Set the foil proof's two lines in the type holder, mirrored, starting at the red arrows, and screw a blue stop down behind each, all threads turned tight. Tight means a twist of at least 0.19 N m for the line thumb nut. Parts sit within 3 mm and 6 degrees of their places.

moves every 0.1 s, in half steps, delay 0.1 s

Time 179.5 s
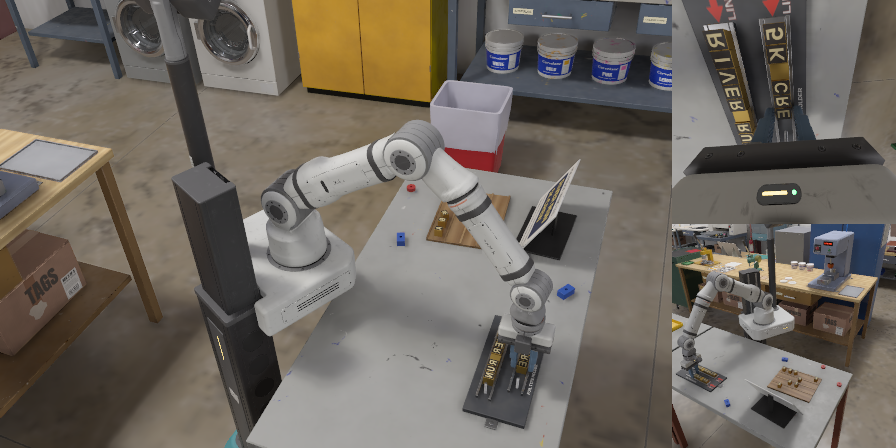C537 R583804500500600500591500458027e529678536

R494438538500484500500
R489440570500470500500
R483458600500458500500
R482476618500448500500
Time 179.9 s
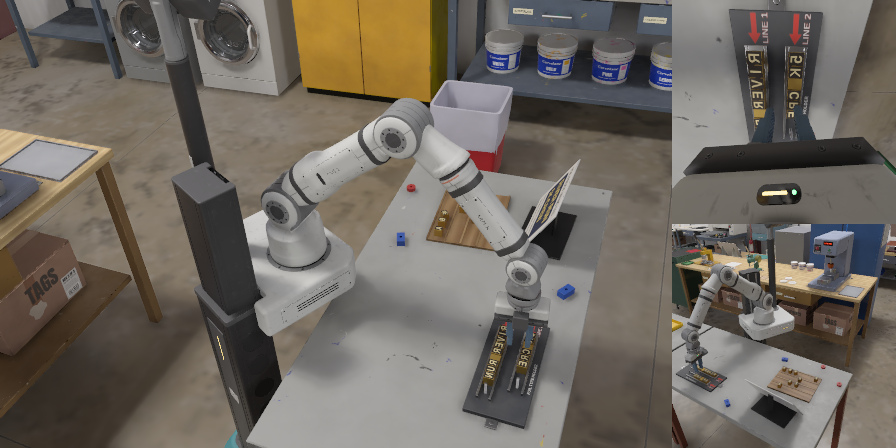C537 R582792510500600500596500473027e525669542

R478492630500442500500
R478498634500440500500
R478500634500442500500
R479500632502442501500
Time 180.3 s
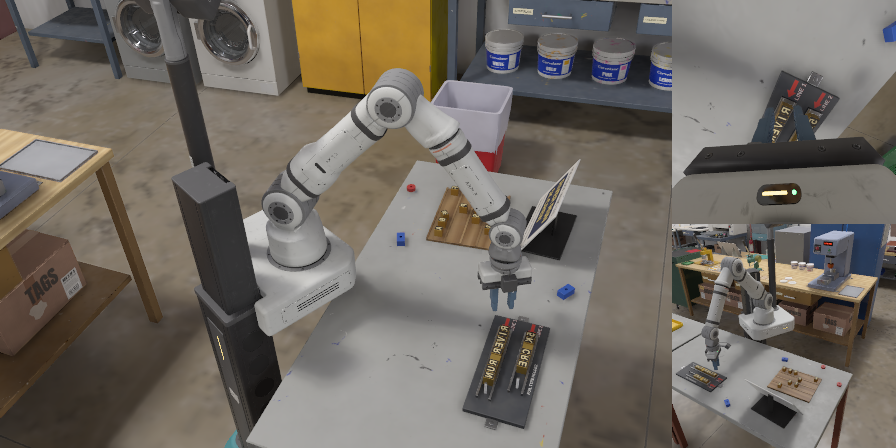C537 R578791537501600499599500513027e522660556

R479500632502442501500
R478500634502442501500
R478500634500442500500
R478500634500440500500
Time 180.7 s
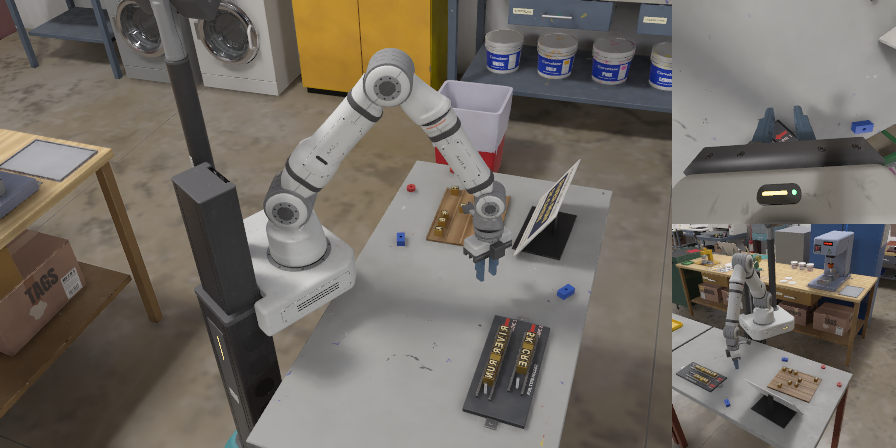C537 R573791564500600500585500552027e521655570

R478500634502440501500
R478500634502442501500
R479500632502442501500
R479500632500442500500
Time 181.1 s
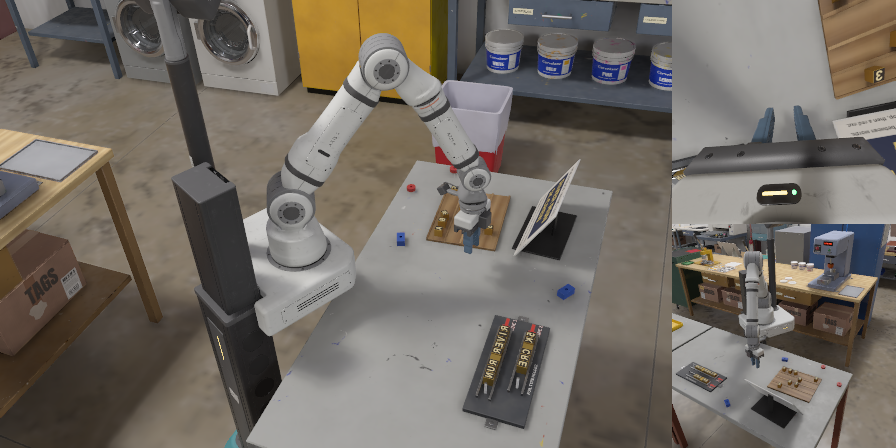C537 R569791592500600500556500583027e519653585

R478500634500442500500
R478500634502442501500
R479500632502442501500
R481502626502444501500
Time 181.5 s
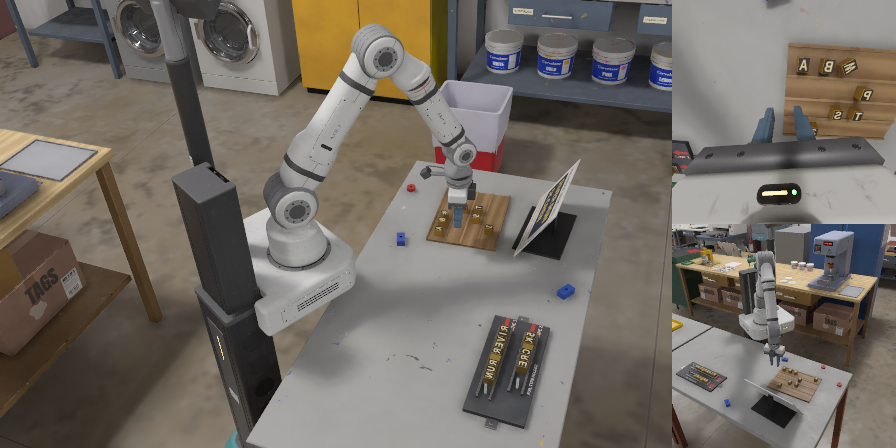C537 R565791619500600500517500598027e516654600

R483508614500450500500
R485518596500458500500
R489526572502468501500
R495530547502480501500
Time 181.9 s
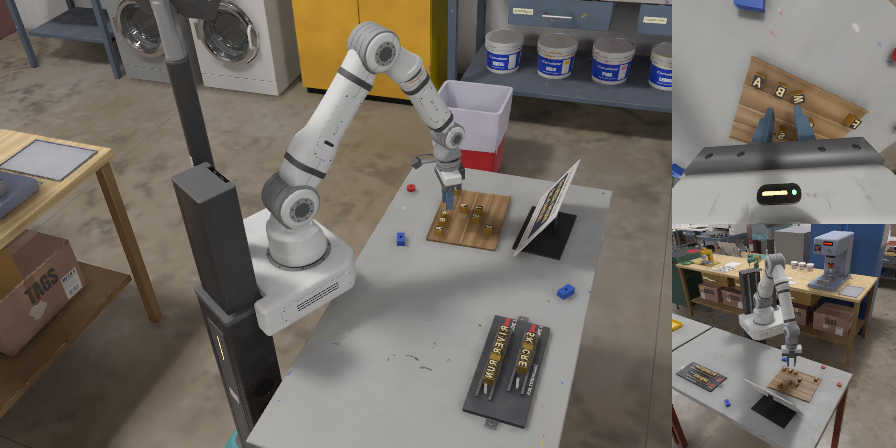C537 R561793641501600500483501599027e515657613

R498532525502490501500
R499528510500496500500
R499520502
R500512500
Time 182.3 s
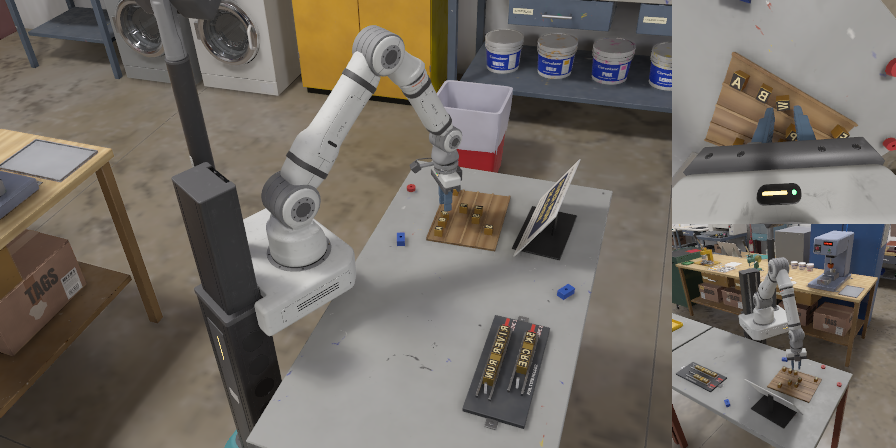C537 R561799646500600500476500597027e517662619

hold
hold
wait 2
R500504500
R500508500
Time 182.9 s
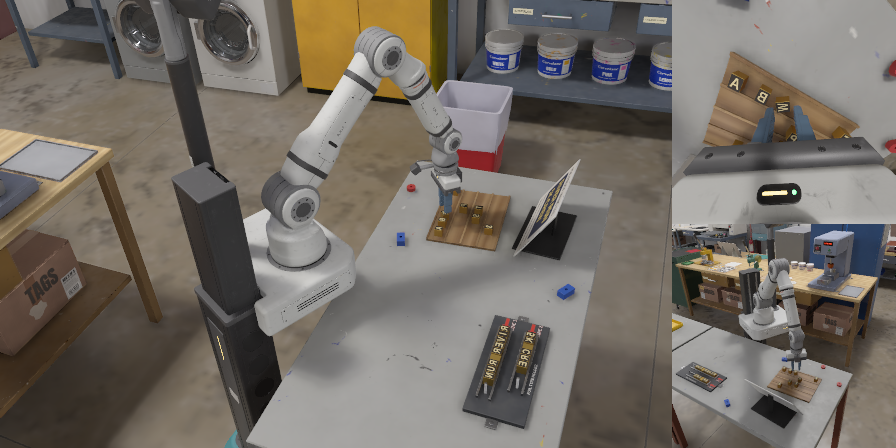C537 R561800646500600500476500597027e518663619

R500516500
R500522500
R500524500
R500520500
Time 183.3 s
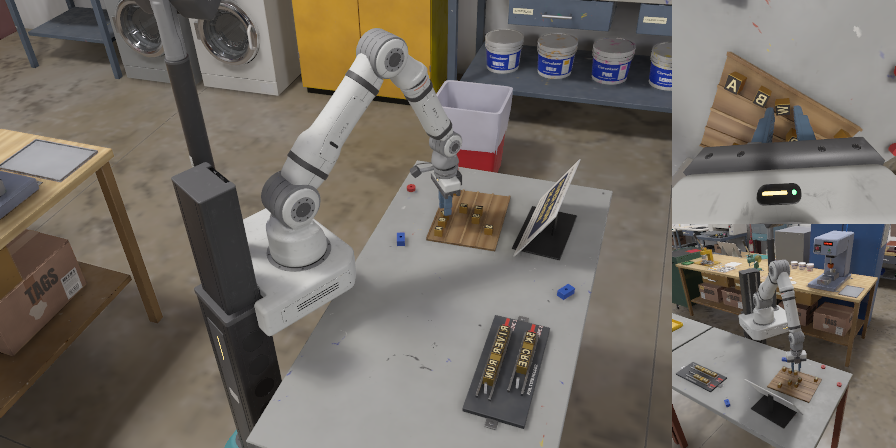C537 R561803646500600500476500597027e520664620

R500512500
hold
hold
R499500497500500500484
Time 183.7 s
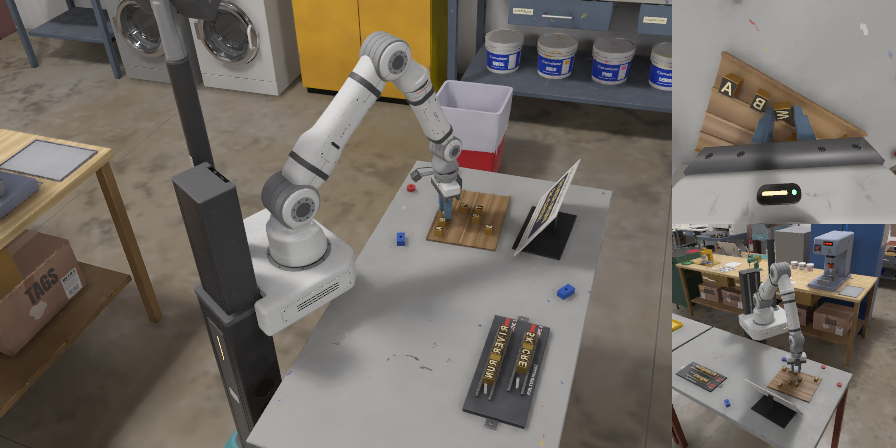C537 R561806646500600500476500597027e521666621

hold
R500500500
hold
hold
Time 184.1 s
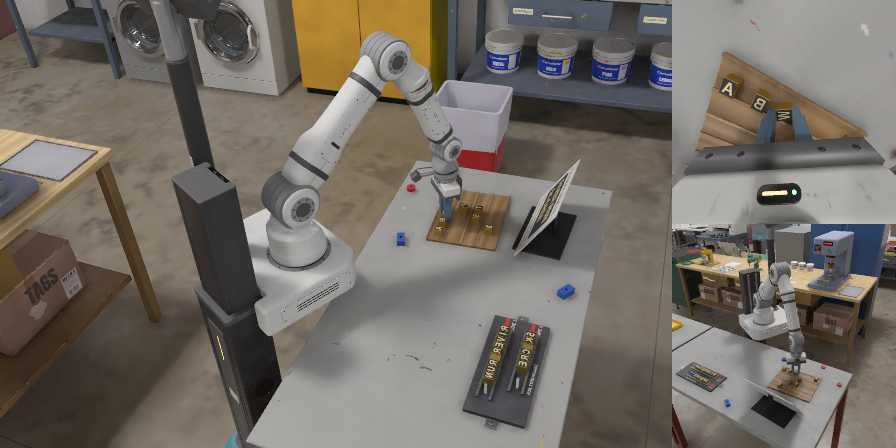C537 R561806646500600500476500597021e521666621

hold
R500492500
R501480498
R500454494500502500500
R501432484500506500500
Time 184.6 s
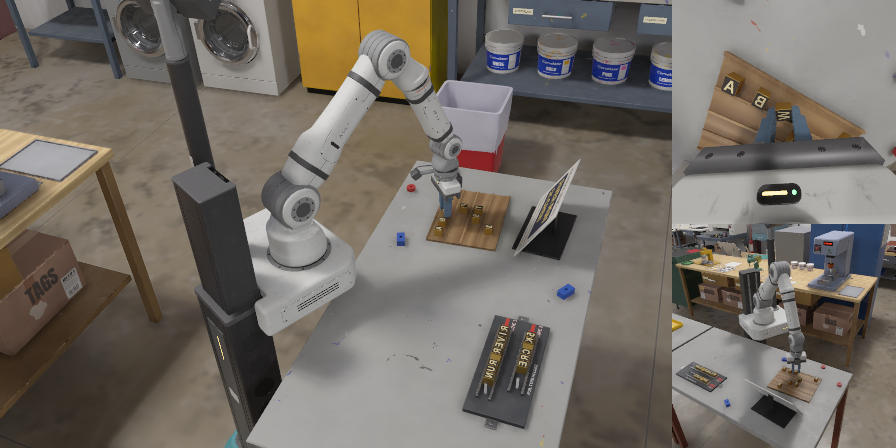C537 R561804646500600500476500597021e521665621

R504424455500518500500
R511432423500532500500
R515454393502544501500
R518474375500554500500
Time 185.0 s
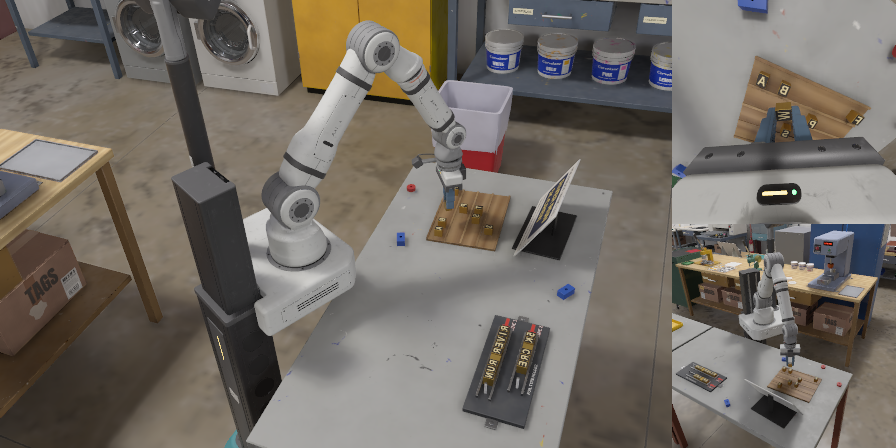C537 R562790635500600500492500600021e514656612

R520490365500558500500
R520498363497558501500
R520500363497558501500
R520500363498558499500
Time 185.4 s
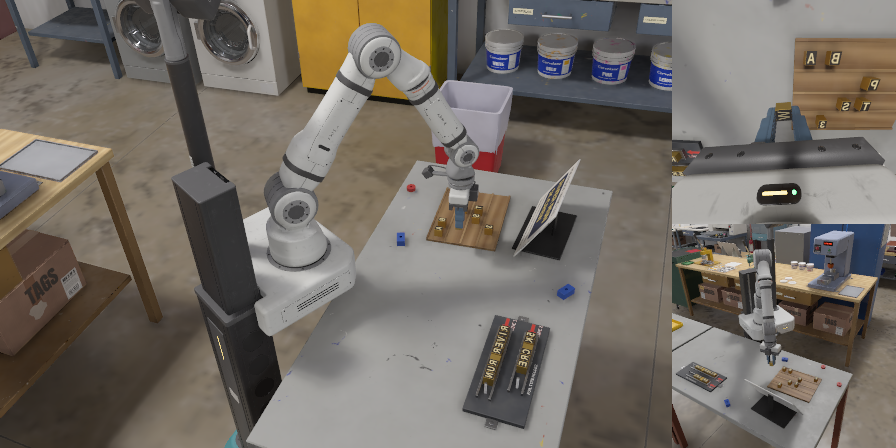C537 R566788608500600501533500595021e514652597

R520500363500558500500
R519500361500558500500
R521500362498558499500
R520500363498558499500
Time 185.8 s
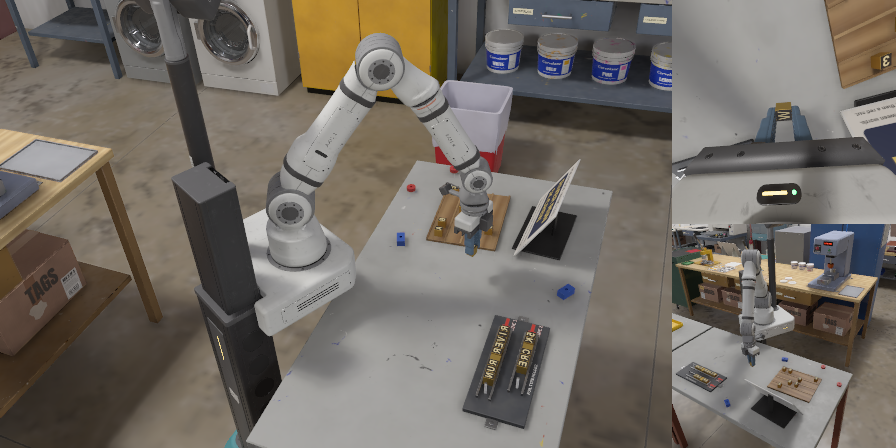C537 R570787579500600501568499573021e516652582

R520500363498558499500
R521500362498558499500
R521500362498558499500
R520502363500558500500
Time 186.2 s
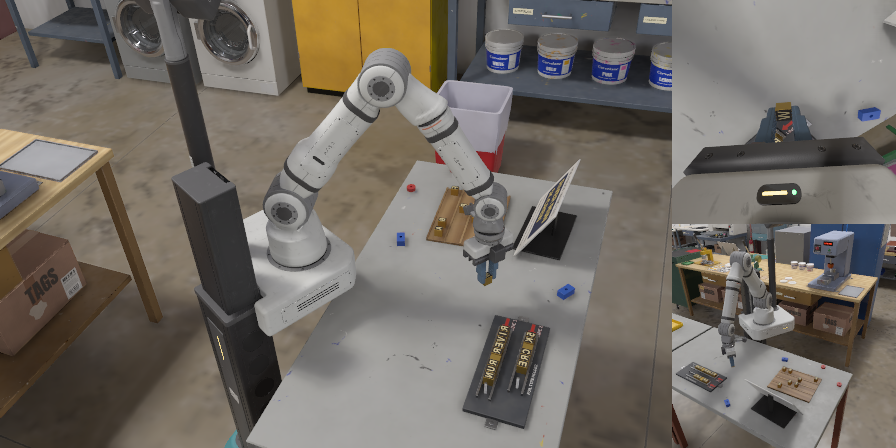C537 R573787551500600501592499539021e518654568

R521500362500558500500
R521500362499560502500
R520500363497558501500
R521504368498556499500
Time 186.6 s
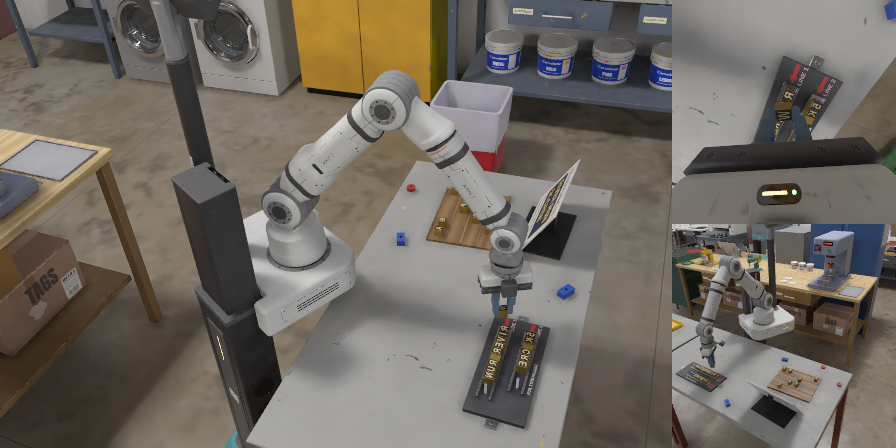C537 R577787523500600501600500498021e520659553

R518510382498550499500
R515518398498544499500
R512526426498532499500
R508534450498522499500
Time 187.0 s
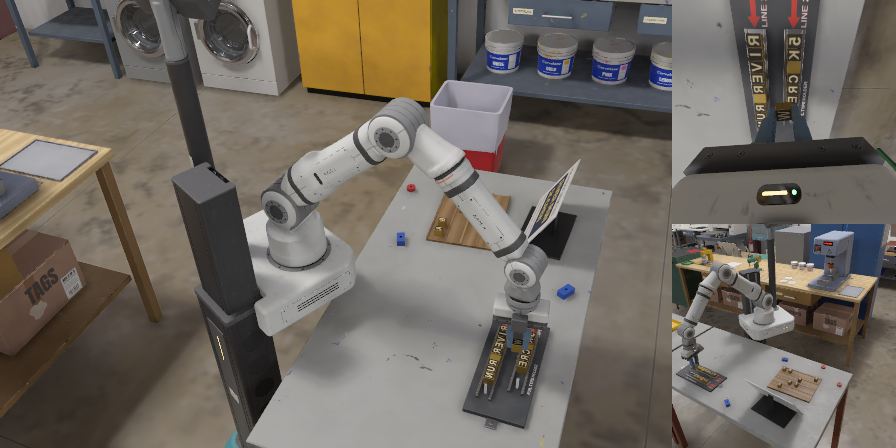C537 R580790500500600500594500465021e522668540

R504538474
R504538489500504500500
R501532498
R500524500
